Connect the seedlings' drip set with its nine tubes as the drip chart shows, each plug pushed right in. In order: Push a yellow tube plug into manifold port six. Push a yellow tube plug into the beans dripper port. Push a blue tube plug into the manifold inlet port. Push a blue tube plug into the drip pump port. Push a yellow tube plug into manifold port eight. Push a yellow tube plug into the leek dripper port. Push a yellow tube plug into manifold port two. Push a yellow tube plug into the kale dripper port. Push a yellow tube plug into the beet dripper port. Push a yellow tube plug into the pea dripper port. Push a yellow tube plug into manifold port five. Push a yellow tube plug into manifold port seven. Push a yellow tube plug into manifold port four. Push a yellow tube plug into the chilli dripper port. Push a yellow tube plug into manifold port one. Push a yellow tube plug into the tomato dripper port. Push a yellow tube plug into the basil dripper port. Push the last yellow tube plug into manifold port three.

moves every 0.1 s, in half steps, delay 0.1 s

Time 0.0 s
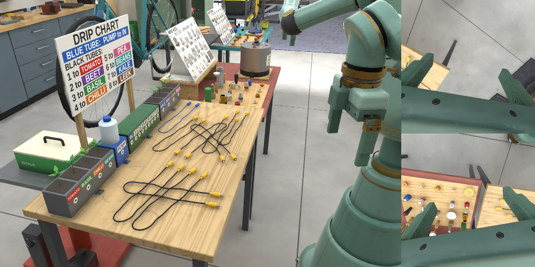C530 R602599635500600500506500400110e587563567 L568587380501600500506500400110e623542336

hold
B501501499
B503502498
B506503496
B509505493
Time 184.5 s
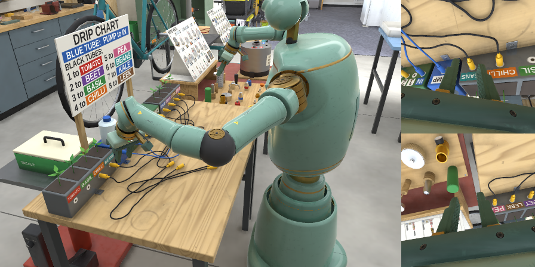C530 R521639642460591513469500405030e610595664 L435652474476592531420499441030e507607416

L584506549494592498500
L584506549494592498500e486500514
L585508550492592499500
L582506547494590500500
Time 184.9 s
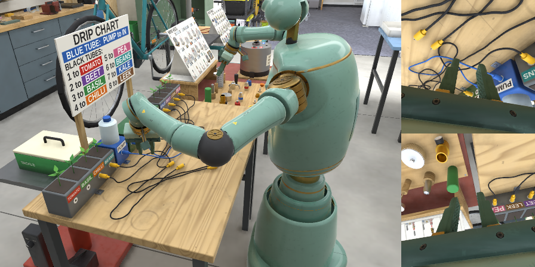C530 R521639642460591513469500405030e610595664 L453653484501594535400499505030e506608417

L574508541496580500500
L564512535496568500500
L542526524496546500500
L521536513498522499500
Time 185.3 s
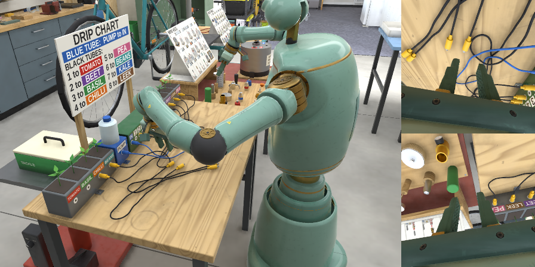C530 R521639642460591513469500405030e610595664 L468656493518595526418500558030e502610422

L509530504500508500500
L504518502
L500508500
hold
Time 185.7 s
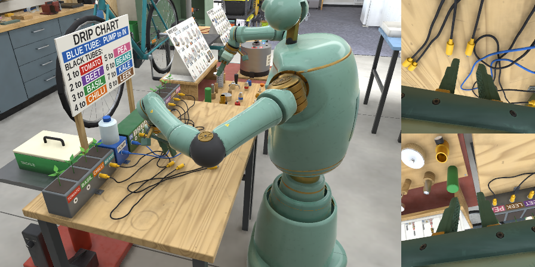C530 R521639642460591513469500405030e610595664 L469662494519595524422500563030e502613423

hold
hold
L503504499
L501510498
L501524498
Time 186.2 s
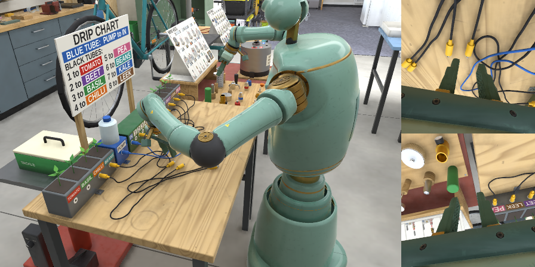C530 R521639642460591513469500405030e610595664 L469663494519595524422500563030e502613423

L501538498
L501546498
L500544500
L502530501
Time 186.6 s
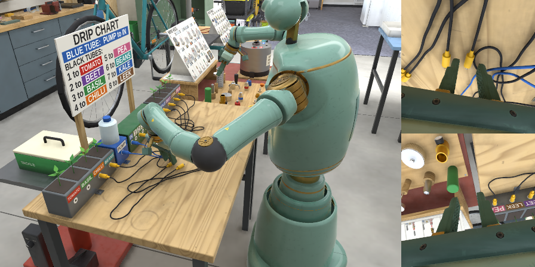C530 R521639642460591513469500405030e610595664 L469671493519595524422500563030e503617423

L502514501
L501504498
L501500498500500500470
hold
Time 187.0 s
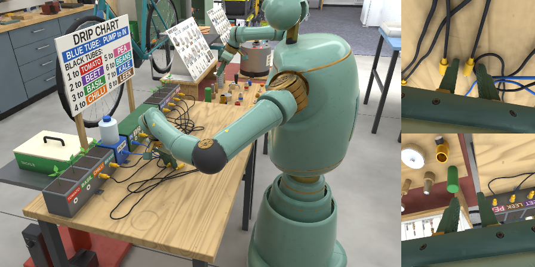C530 R521639642460591513469500405030e610595664 L469674493519595524422500563030e503619424

hold
hold
L500498500
L500490500
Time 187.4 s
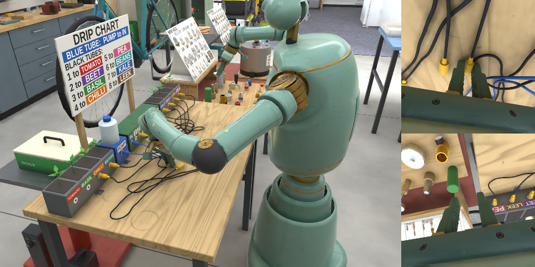C530 R521639642460591513469500405030e610595664 L469674493519595524422500563013e503619424

L500478500
L499452502500496500500
L496428505500488500500
L487420516500470500500
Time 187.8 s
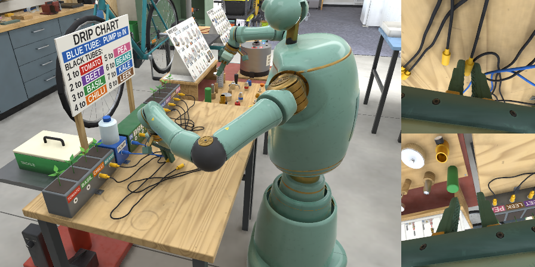C530 R521639642460591513469500405030e610595664 L469667494518595524420500561013e503616423

L478426528501450498500
L469450539501430498500
L462474545503416499500
L459490548502412501500
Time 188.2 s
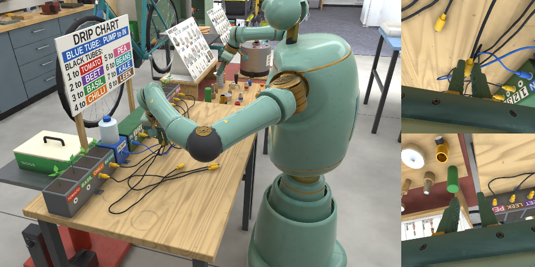C530 R521639642460591513469500405030e610595664 L463654501507595530402501521013e500610425

L459496548502412501500
L459498548502410501500
L459498548502410501500
L459500548501410503500
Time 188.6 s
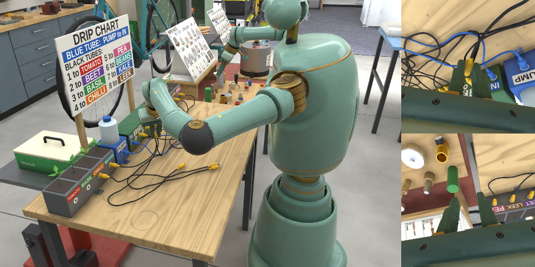C530 R521639642460591513469500405030e610595664 L454653511486595528411501455013e495608431

L459502548501412503500
L460512544501420503500
L463528537501434503500
L472542525502456501500
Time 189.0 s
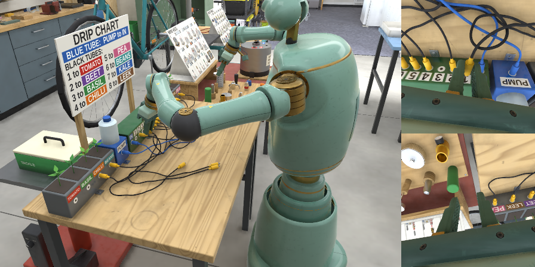C530 R521639642460591513469500405030e610595664 L445655521471595515455500411013e489606445

L481550514500478500500
L491540505499492502500
L497524501
hold
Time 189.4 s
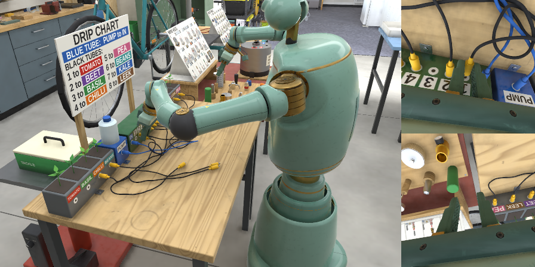C530 R521639642460591513469500405030e610595664 L441664524468594510470500405013e487610453

L500502500
hold
hold
L498498499501500498500
L496498500
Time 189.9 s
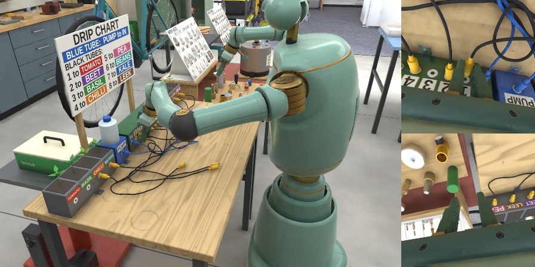C530 R521639642460591513469500405030e610595664 L441665524468594510469500405013e487611453

L492500503499498497500
L490500503
L488500502
L488498504
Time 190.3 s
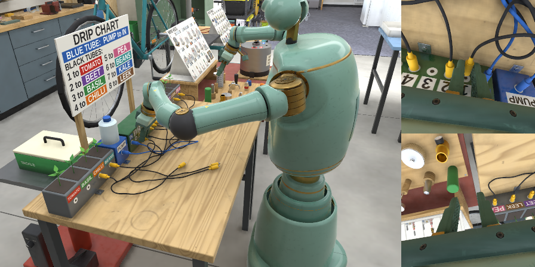C530 R521639642460591513469500405030e610595664 L439665524470595509470500405013e487611455

L483498506
L482498508
L483498506
L483498506
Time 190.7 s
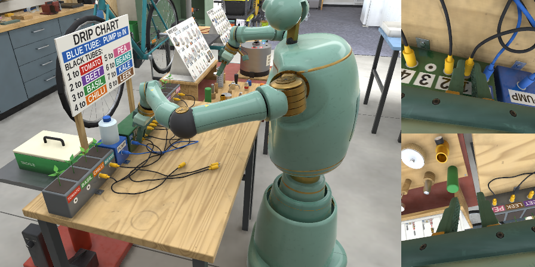C530 R522639642460591513470500405030e610595664 L437665525471595509470500405013e486611457

hold
hold
L495498502
L497498501
L499498502
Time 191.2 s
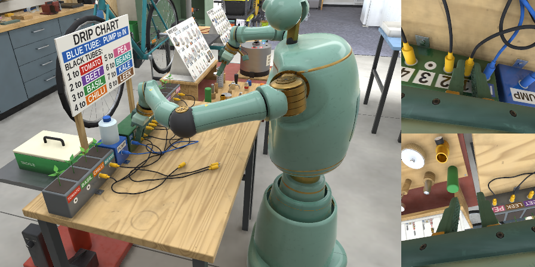C530 R522639642460591513469500405030e610595664 L435665525471595509470500405013e486611458

L502498501
hold
L504498502
hold
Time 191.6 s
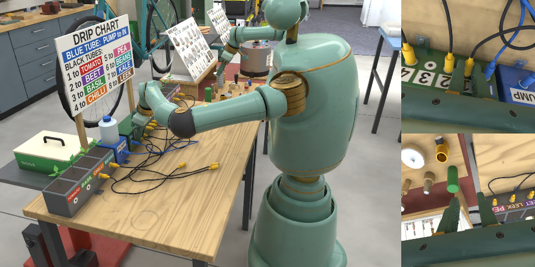C530 R521639642460591513469500405030e610595664 L435665525470595509470500405013e486611457

hold
L502498501500500500510
L502498501500500500508
hold
hold
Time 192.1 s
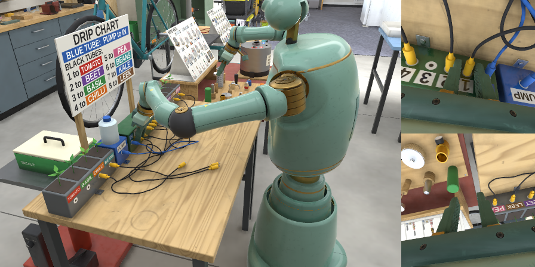C530 R521639642460591513469500405030e610595664 L436665526470595509470500405023e486611457

L503492499
L505480498
L509460495500504500500
L517440490500510500500
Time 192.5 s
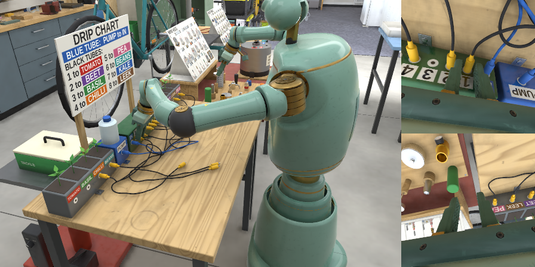C530 R521639642460591513469500405030e610595664 L436662525470595509470500405021e486610457

L531440478502528501509
L547464463501556503500
L562488450501578503500
L573500443503592503500
